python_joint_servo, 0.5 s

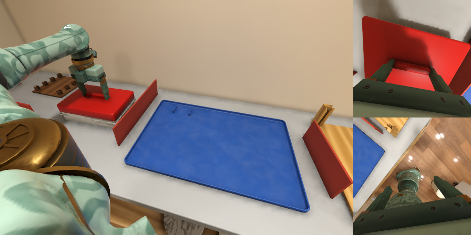R joints 138 40 -94 114 -95 119 -145, 383 -151 293, 0 0 -100, 0 -100 0, 110. L joints 102 107 -90 76 126 -111 42, 253 722 90, 1 0 -100, 61 -79 1, 89. Torso joints 275. Base. Head 52 40. Camera 145 67 460, 48 60 -64, 78 -62 0
right.servo_j([2.411, 0.699, -1.641, 1.993, -1.666, 2.083, -2.536])
right.gripper.move(0.110)
left.servo_j([1.772, 1.867, -1.570, 1.322, 2.194, -1.938, 0.739])
left.gripper.move(0.089)
torso.move(0.275)
base.move(0.000, 0.000, 0.000)
head.move(0.899, 0.700)

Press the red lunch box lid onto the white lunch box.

right.servo_j([2.411, 0.696, -1.641, 1.991, -1.666, 2.083, -2.536])
left.servo_j([1.772, 1.866, -1.597, 1.317, 2.184, -1.896, 0.711])
left.gripper.move(0.079)
